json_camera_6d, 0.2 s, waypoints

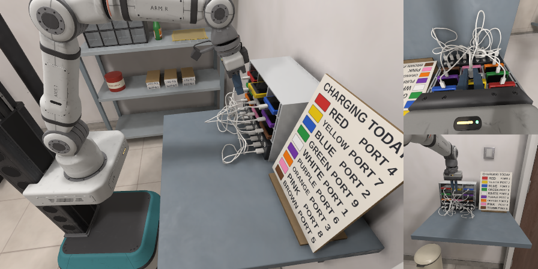R 113 -140 636, 33 69 64, -11 -65 75, 11. Camera 508, -5 -75 -66
{"arm": {"position": [0.113, -0.140, 0.636], "rotation": [-0.937, 0.319, 0.140, -0.109, -0.650, 0.752], "gripper": 0.011}}

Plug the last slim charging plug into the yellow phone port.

{"arm": {"position": [0.119, -0.141, 0.637], "rotation": [-0.938, 0.318, 0.139, -0.109, -0.650, 0.752], "gripper": 0.000}}
